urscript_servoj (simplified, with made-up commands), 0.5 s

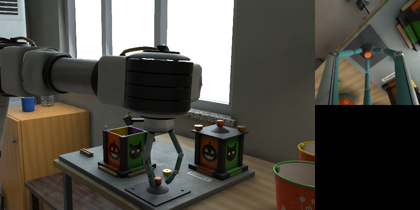R joints 94 84 -93 124 -93 87 -156, 372 -336 853, 0 0 -100, 96 27 0, 40, tips 0 -27 199, 22 13 199, -23 13 199. Torso joints 282. Base. Camera -244 -946 1224, 70 70 -18, 71 -71 1
servoj([1.6471, 1.4744, -1.6194, 2.1621, -1.6163, 1.5172, -2.7226])
rq_move(197)
set_thumb([0.000, -0.027, 0.199])
set_index([0.022, 0.013, 0.199])
set_middle([-0.023, 0.013, 0.199])
set_torso([0.282])
set_base([0.000, 0.000, 0.0000])

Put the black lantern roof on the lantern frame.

rq_move(222)
set_thumb([0.000, -0.018, 0.199])
set_index([0.014, 0.008, 0.199])
set_middle([-0.015, 0.009, 0.199])
